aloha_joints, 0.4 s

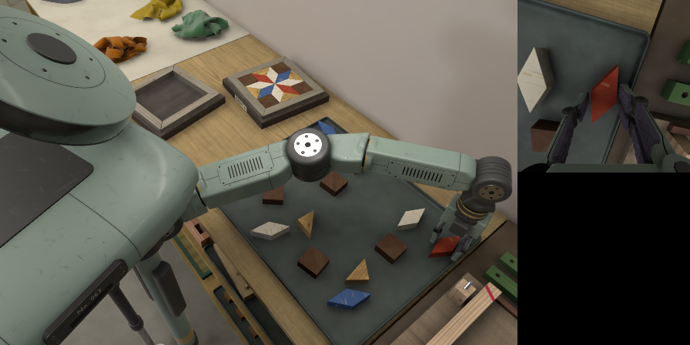R joints 36 103 99 43 75 94 -72, 599 -577 37, 0 0 -100, -11 -99 0, 46. Torso joints 611. Base. Camera -64 -473 882, 54 36 -76, 55 -83 -1
[0.626, 1.804, 1.721, 0.742, 1.306, 1.644, -1.251, 0.38, 0.611, 0.000, 0.000, 0.000]

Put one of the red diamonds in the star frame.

[0.626, 1.804, 1.720, 0.742, 1.305, 1.644, -1.251, 0.00, 0.611, 0.000, 0.000, 0.000]
